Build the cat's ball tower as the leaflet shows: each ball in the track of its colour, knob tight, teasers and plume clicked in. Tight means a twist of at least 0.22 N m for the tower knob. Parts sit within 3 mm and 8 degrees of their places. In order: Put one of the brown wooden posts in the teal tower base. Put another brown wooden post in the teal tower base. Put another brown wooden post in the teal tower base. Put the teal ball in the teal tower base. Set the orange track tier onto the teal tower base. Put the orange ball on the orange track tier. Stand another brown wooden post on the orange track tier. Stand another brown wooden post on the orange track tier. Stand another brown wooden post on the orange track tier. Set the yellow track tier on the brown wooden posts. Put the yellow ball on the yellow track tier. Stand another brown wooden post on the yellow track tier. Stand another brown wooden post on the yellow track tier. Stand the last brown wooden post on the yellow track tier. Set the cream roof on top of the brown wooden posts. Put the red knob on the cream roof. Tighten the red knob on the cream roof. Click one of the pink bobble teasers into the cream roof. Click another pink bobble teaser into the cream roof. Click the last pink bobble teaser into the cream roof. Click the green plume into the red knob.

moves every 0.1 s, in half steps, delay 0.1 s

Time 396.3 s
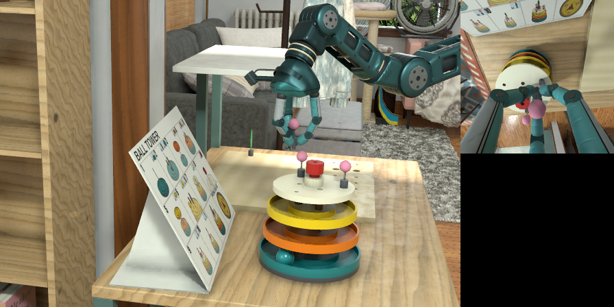C515 R533583579504600502571496570010t500487652i511506652m489507652e597554619

R500510411498488504500
R503510427497490505500
R503508447497494505500
R501506464495496504500
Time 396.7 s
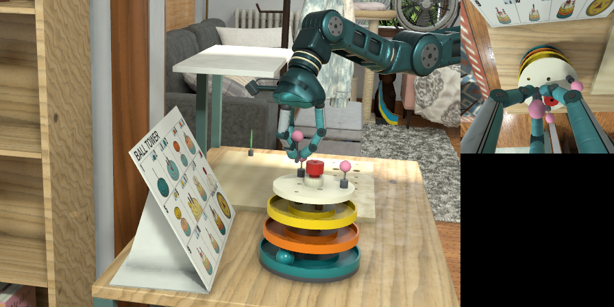C515 R534585562502600501566498576010t500487652i511506652m489507652e598541610

R499502481
hold
hold
hold
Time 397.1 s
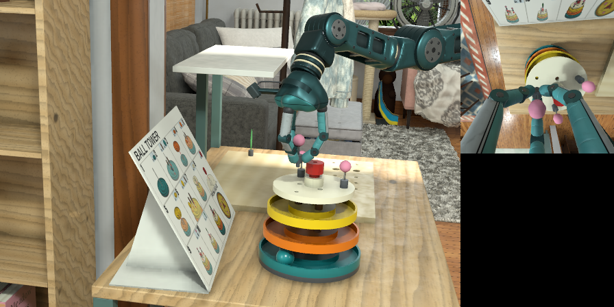C515 R534585558501600500565500576010t500487652i511506652m489507652e599538608

hold
R500510500e500510500
R500526500e500526500
R500542500e500540500
R500544500e500544500
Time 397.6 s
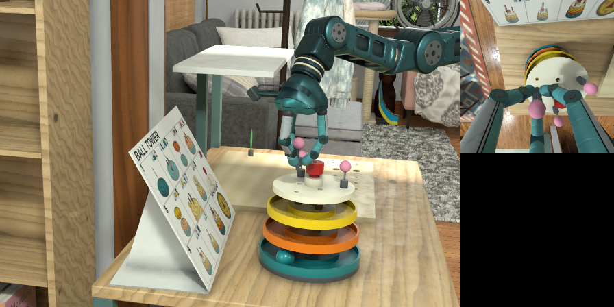C515 R534588558500600500565500576010t500487652i511506652m489507652e599540608

R500538500e500538500
R502522501e499524497
Re498510499
R500498500
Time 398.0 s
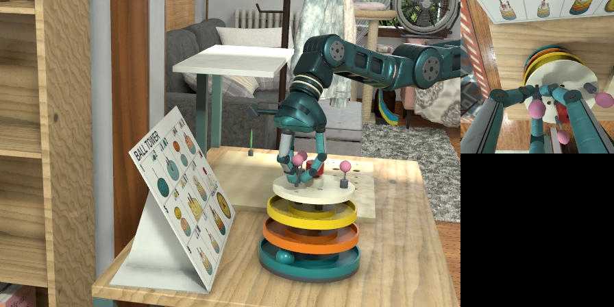C515 R534595558501600500565500576010t500487652i511506652m489507652e599548608

hold
hold
R500504500502498501500
R500508500
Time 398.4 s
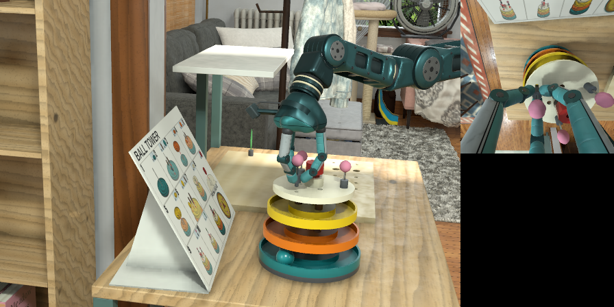C515 R534595558500600500565500576010t500487652i511506652m489507652e599548608

R502508501
R502508501
hold
hold
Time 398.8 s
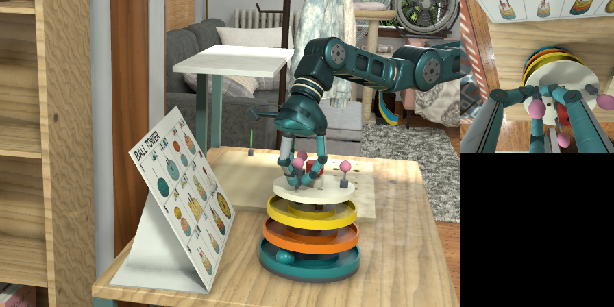C515 R534597558500600500564500577010t500487652i511506652m489507652e600549608

hold
R500504500499500502500
R499508497
R501512498
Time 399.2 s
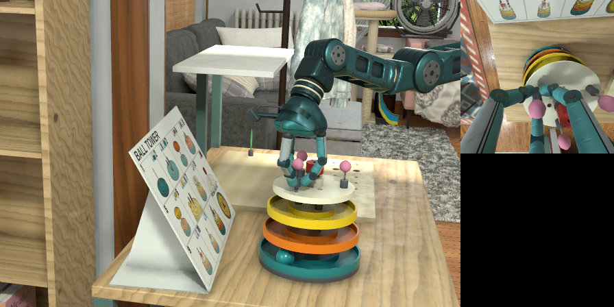C515 R534597558499600500564500577010t500487652i511506652m489507652e600550608

R500510500
R500512500
R498512499
R498506499
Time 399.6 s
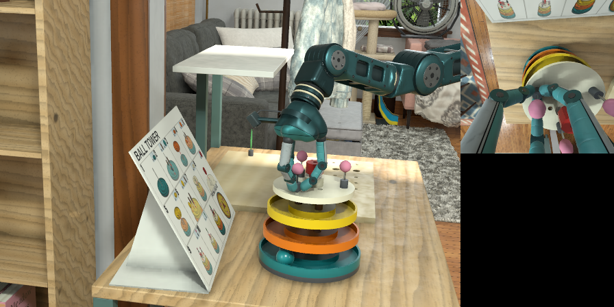C515 R534600558499600500564500577010t500487652i511506652m489507652e600551608

R500504500
hold
hold
R500500500t500513493i481488487m518490489
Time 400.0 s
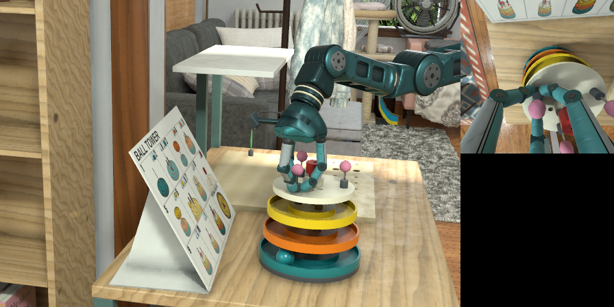C515 R534600558499600500564501577010t500487652i511506652m489507652e600551608

R500496500
hold
hold
hold
hold
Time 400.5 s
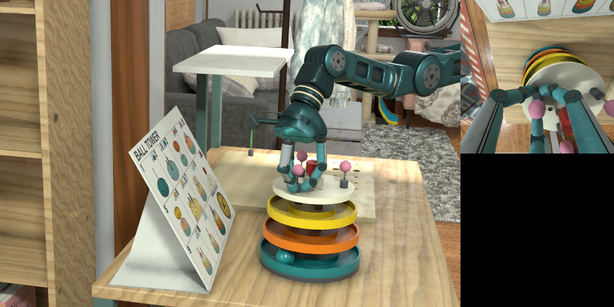C515 R534600558500600500564500577010t500487652i511506652m488507652e600551608

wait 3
Rt500508497i489493494m510494495
R498498499t500501500i499499500m501499500
Rt500499500i501500500m499500500
Rt500498499i501501499m499501499
Rt500498499i501501499m499501499
R500500500t500498499i501501499m499501499
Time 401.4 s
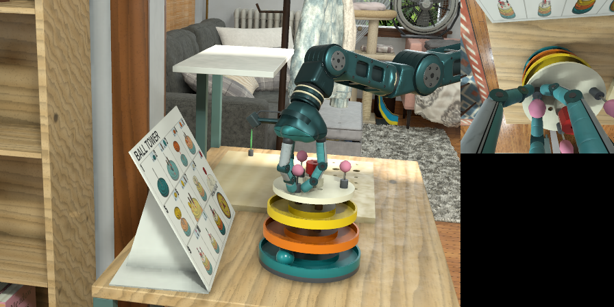C515 R534600558499600500564500577014t500485652i513507653m486508653e600551608

Rt500499500i501501500
hold
Rm499500500
Rt500499500i502501500
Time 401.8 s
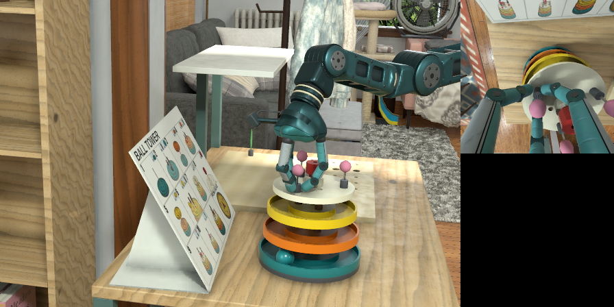C515 R534599558499600500564501577017t500483651i514508652m485508652e600551608

Rt500499501
R502502501
Rt500499501
hold
hold
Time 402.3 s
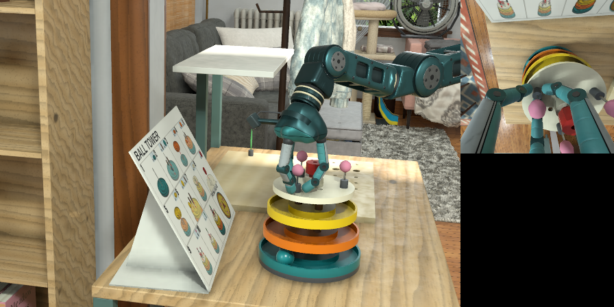C515 R534600558499600500564500577019t500482652i516509652m485509652e600552608

R500490500t500494500i505503500m495503500
R500480500t500493500i506503500m493504500
R500466500
R500456500
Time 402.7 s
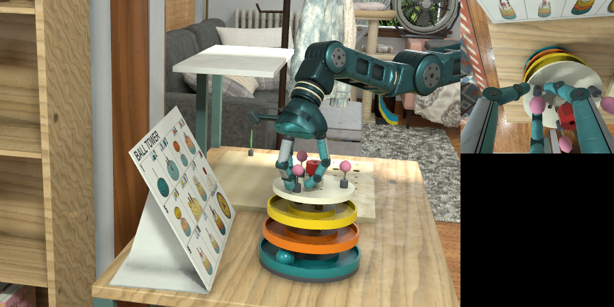C515 R534597558499600500564500577030t500476653i520512652m480511652e600551608

R500450500
R497452505500502500500
R486464526500506500500
R471480550498512499500t500499500i501500500
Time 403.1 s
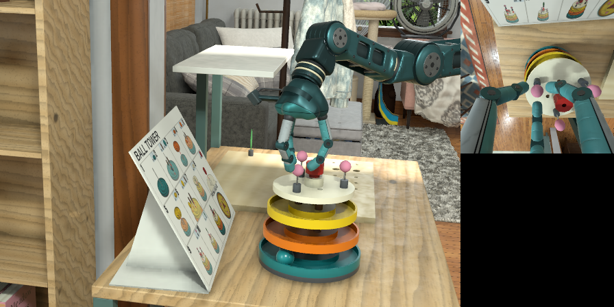C515 R534588559499600500565501576034t500475653i522512652m478513652e599545608

R457498572497516501500
R446510584497518501500t500499500
R443518590498520504500
R444516588497518505500
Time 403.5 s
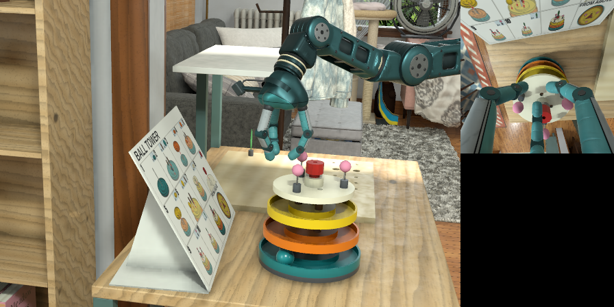C515 R524588574499600498573502568035t500474653i522513652m478513652e595547615

R454516578497516505500
R463512564497514505500
R473508547498510504500
R480508533498506504500
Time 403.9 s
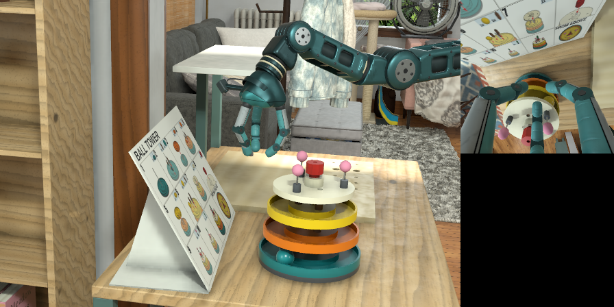C515 R515590589495600497580506560035t500474653i522513652m478513652e592551624

R489502517
hold
R500498500
hold
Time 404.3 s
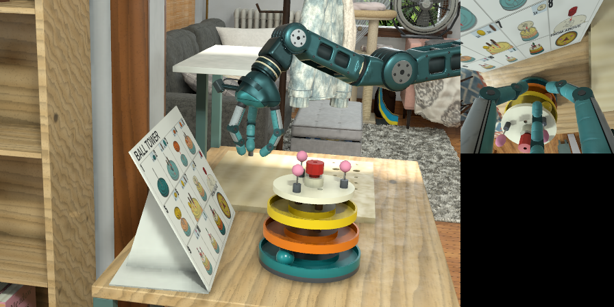C515 R513591592493600496581508558035t500474653i522513652m478513652e591552626

hold
R500510500e501512498
R500526500e501528498
R500542500e501542498
R500544500e501544498
